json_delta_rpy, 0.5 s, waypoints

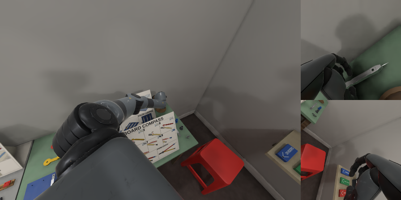R 431 -505 343, 35 -27 -90, 73 68 7, 11, tips 18 27 108, 26 65 109, 6 44 74, -13 40 66. L 533 518 7, -27 8 -96, -1 -100 -8, 14, tips 18 -25 108, 26 -67 109, 6 -44 75, -13 -41 66. Base. Head 45 47. Camera 107 56 759, 48 48 -73, 71 -71 0

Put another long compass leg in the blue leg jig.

{"right": {"position": {"x": -1.2, "y": 0.2, "z": -0.6}, "rotation": {"roll": 0.0, "pitch": 0.4, "yaw": 0.0}, "thumb": {"thumb_x": 0.0, "thumb_y": -0.4, "thumb_z": 0.0}, "index": {"index_x": 0.3, "index_y": 0.0, "index_z": 0.0}, "middle": {"middle_x": 0.0, "middle_y": 0.1, "middle_z": 0.1}, "ring": {"ring_x": -0.2, "ring_y": 0.3, "ring_z": -0.1}}, "left": {"position": {"x": 0.1, "y": 0.0, "z": -6.1}, "rotation": {"roll": 0.1, "pitch": -0.1, "yaw": -0.1}, "grip": 0.11, "thumb": {"thumb_x": -0.4, "thumb_y": -2.4, "thumb_z": -0.4}, "index": {"index_x": 0.0, "index_y": 3.0, "index_z": -1.1}, "middle": {"middle_x": 0.0, "middle_y": 0.4, "middle_z": -0.2}, "ring": {"ring_x": 0.1, "ring_y": 0.2, "ring_z": -0.4}}}
